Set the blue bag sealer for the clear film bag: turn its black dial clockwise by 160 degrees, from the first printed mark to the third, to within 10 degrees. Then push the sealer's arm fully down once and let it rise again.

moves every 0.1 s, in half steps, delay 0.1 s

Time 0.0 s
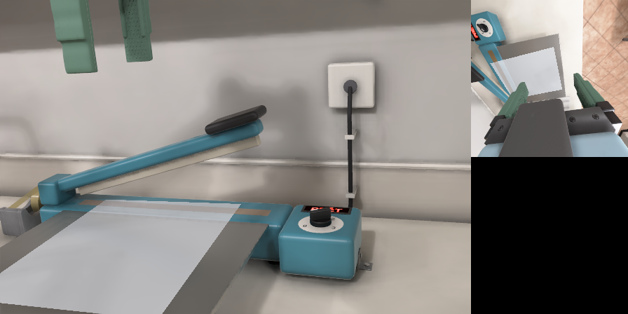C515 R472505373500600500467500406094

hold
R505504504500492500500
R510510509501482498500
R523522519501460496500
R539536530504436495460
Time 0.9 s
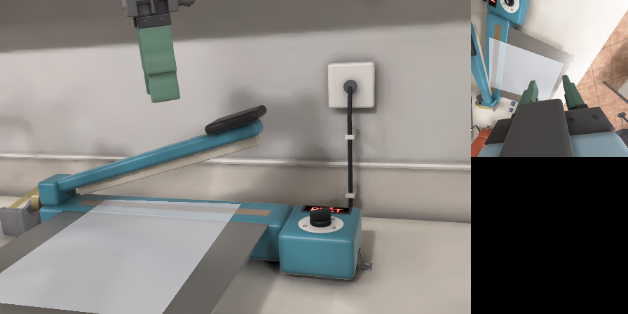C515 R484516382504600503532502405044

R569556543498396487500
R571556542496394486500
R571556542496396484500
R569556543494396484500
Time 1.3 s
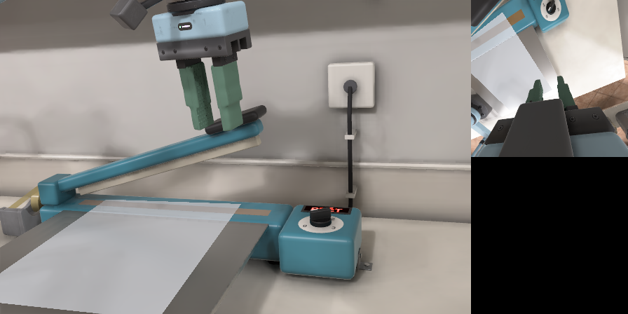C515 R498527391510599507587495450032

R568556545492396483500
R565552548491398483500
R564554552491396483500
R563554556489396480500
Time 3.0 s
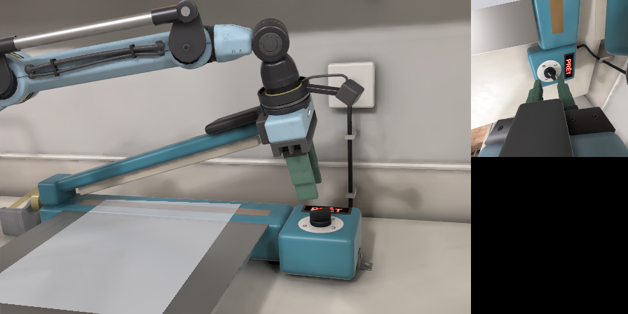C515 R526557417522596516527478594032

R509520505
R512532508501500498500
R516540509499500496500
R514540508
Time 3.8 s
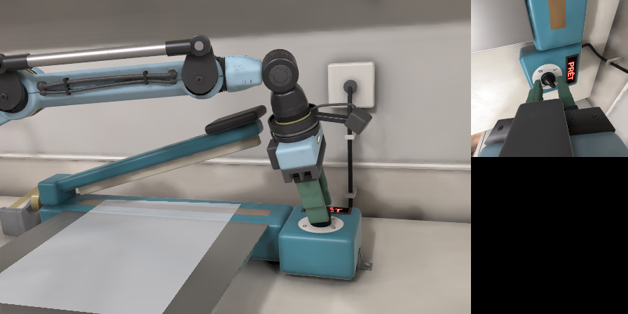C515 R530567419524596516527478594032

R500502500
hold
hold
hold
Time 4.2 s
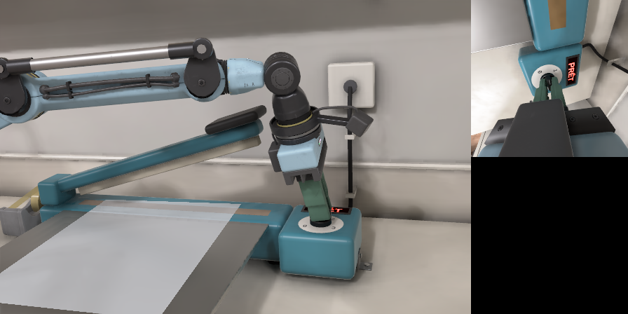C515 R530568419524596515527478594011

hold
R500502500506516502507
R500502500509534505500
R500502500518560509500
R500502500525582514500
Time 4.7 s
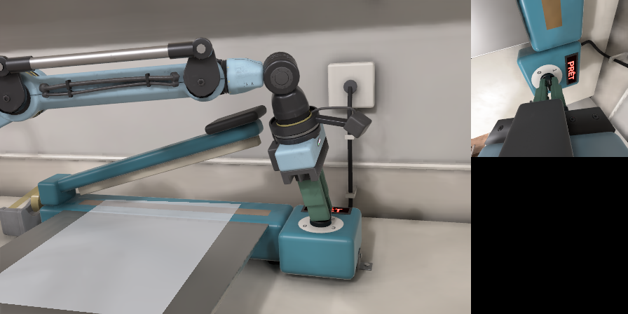C515 R530568419524596514537478590011

R500500500527598514500
R500500500527602516500
R499500502527604516500
R501498502528604517500
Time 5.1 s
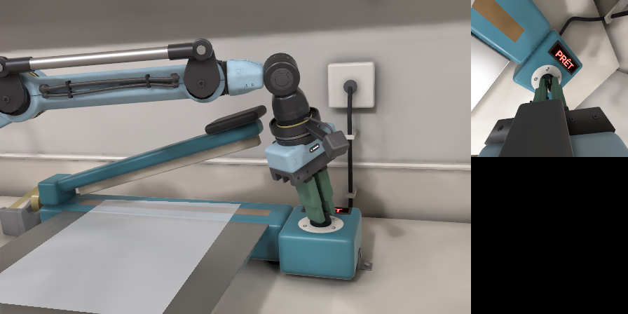C515 R530568419524596515583472549012

R501500502529606515500
R501502502527604514500
R503504503527604514500
R503504503527602516500
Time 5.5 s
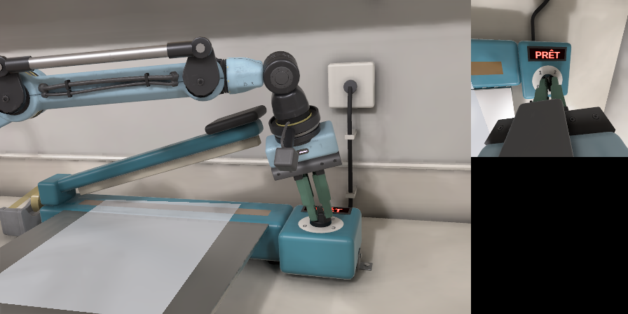C515 R530568419523596515595480477011

R503504503523592513500
R505504504520578510507
R506504502515556506507
R504504501510534503500
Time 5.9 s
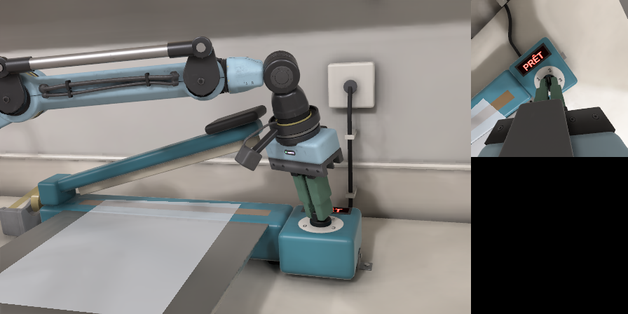C515 R530568419523596515564497424009

R504504499504518501507
hold
hold
hold
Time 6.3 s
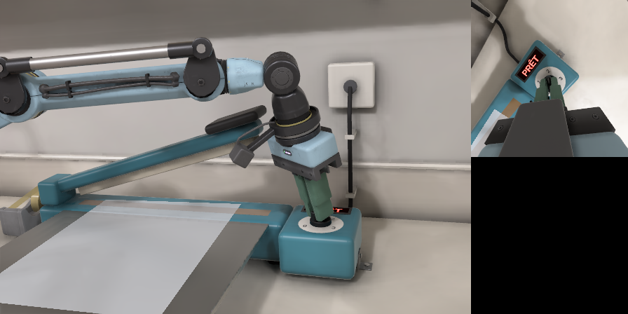C515 R530568420523596516551502414009

hold
hold
R502502499501498498513
hold
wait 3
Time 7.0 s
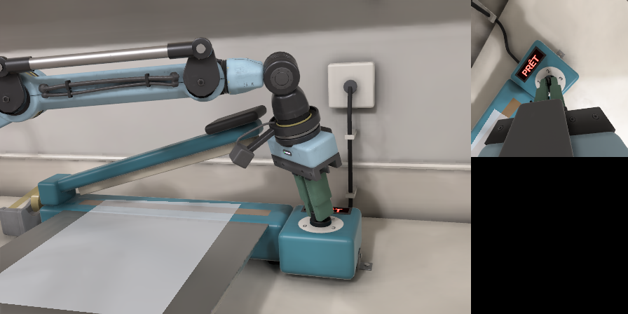C515 R530568420523596516551502414009

hold
R501496498
R498488493
R492472485
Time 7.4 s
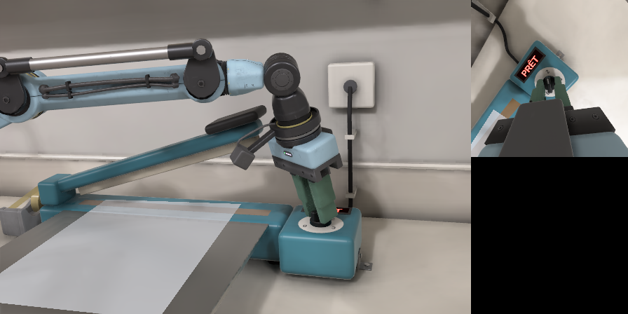C515 R530568419524596516552502414022

R486452475
R480432469502500499478
R474412469507500498500
R467402478511500497500
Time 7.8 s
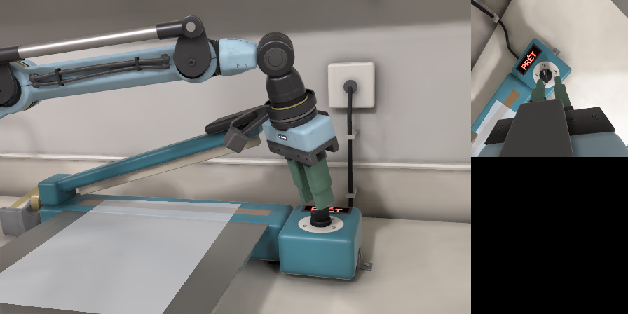C515 R528559415524596516552502414022

R464396487511500497500
R462398503513498498500
R459400519513498498500
R456410537515498498500
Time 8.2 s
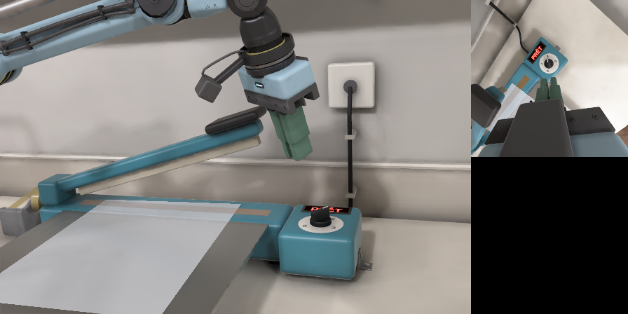C515 R521539412526594524552507415000

R453420553515498498500
R450438571517498499500
R450460583519498499500
R454486586519498499500
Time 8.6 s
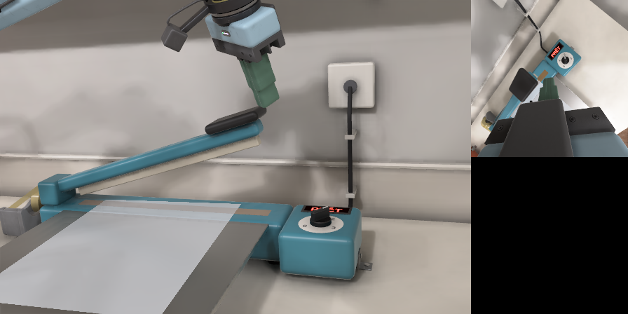C515 R512523422526590534553515417000

R460508578517498499500
R470520560515498500500
R479520536510498501500
R487514517506498500500
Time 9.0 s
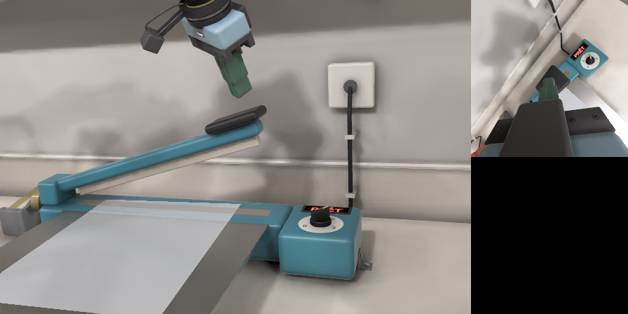C515 R503523437527586544554525420000

hold
hold
hold
hold
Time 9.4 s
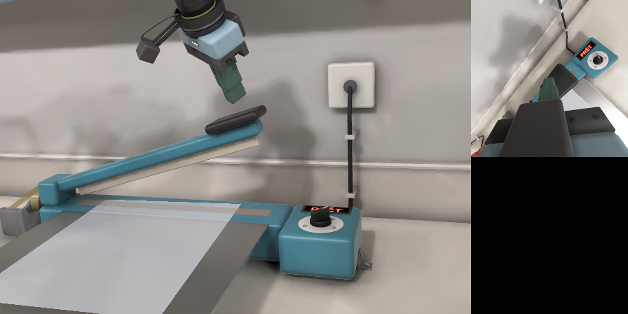C515 R502525439526584547555527421000

hold
R502506499
R507514498
R511528497
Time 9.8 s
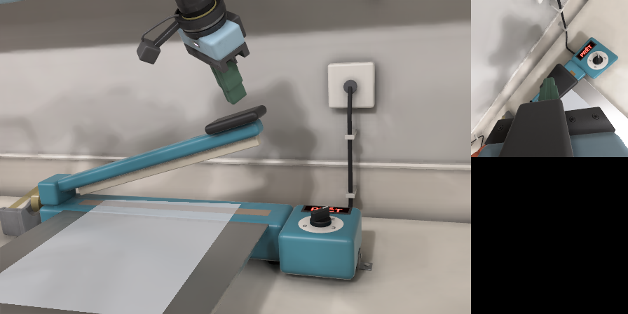C515 R502526439526584547555527421000

R514542496
R517558492
R519570493
R519576493
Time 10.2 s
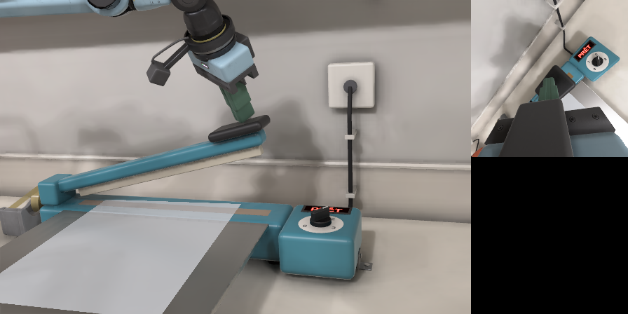C515 R505534438526584547555527421000

R516578494
R514576496
R510572495
R507562496
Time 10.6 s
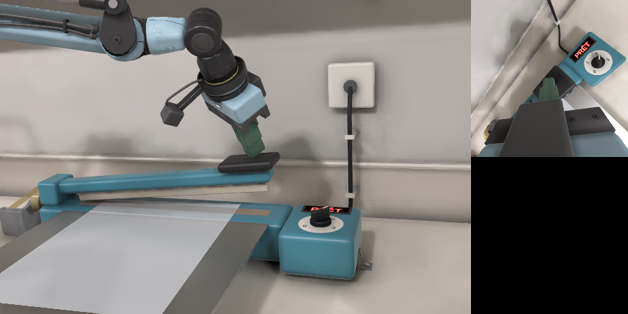C515 R508548437526584547555527421000

R505550497
R502536499
R502526499
hold
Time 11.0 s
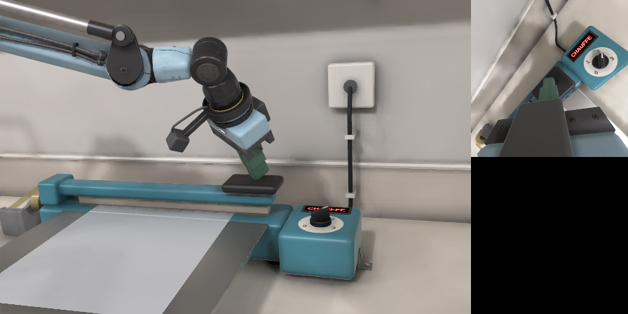C515 R509556437526584548555527421000

hold
R500506500
R498490499
R496462501
R493438502
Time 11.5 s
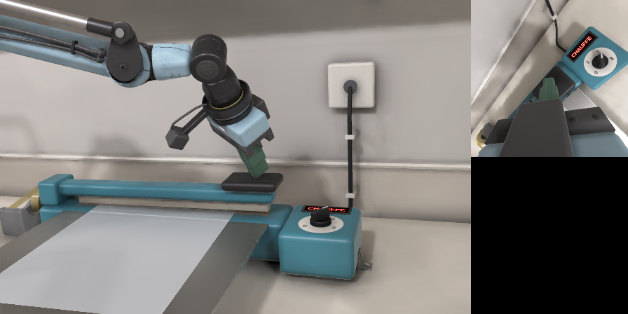C515 R508554437526584547555527421000

R488420505
R484412506
R477408508
R474412505500500500540
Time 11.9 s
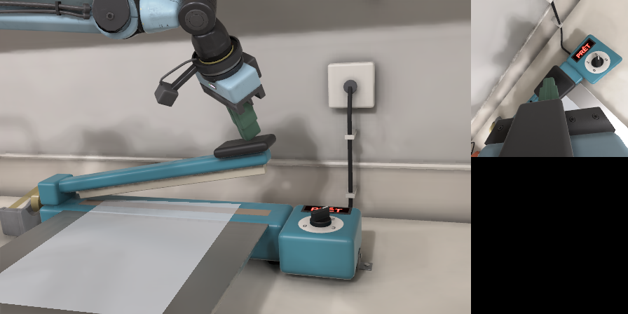C515 R506537438526584547555527421000

R469416491500500500540
R465422471500500500540
R465434450500500500540
R465446433500500500540
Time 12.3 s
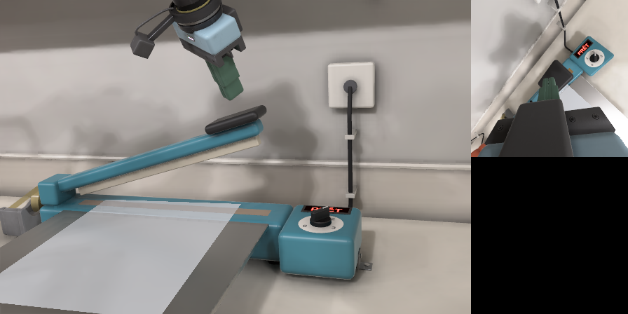C515 R500521435526584547555527421007

R469462428500500500540
R474472434500500500540
R483484451500500500540
R491490468500500500536
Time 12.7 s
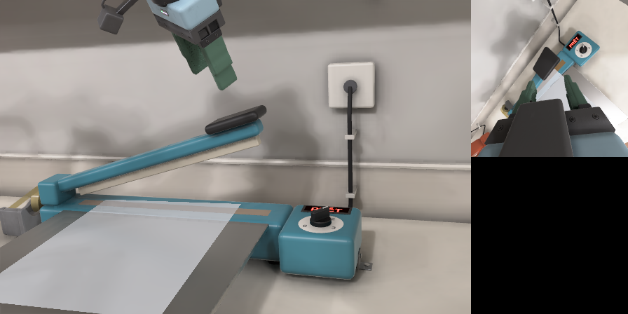C515 R494514421526584547555527421065

R496496484
hold
hold
hold
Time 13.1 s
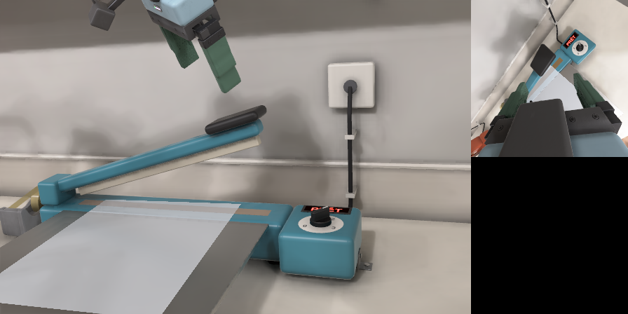C515 R493513418526584547555527421094

hold
hold
hold
hold
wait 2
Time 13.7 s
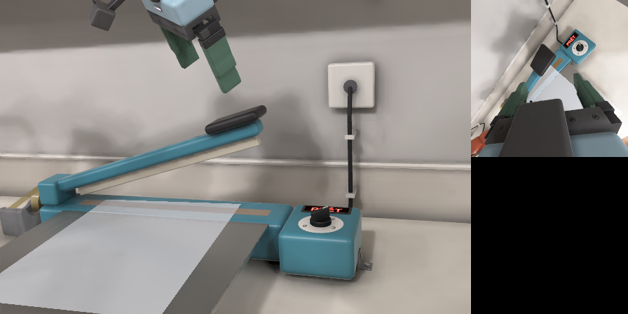C515 R493513419526584547555527421094

hold
hold
hold
hold
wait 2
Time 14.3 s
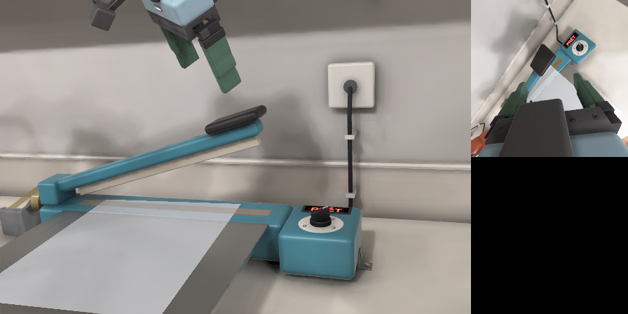C515 R493513419526584547555527421094

done
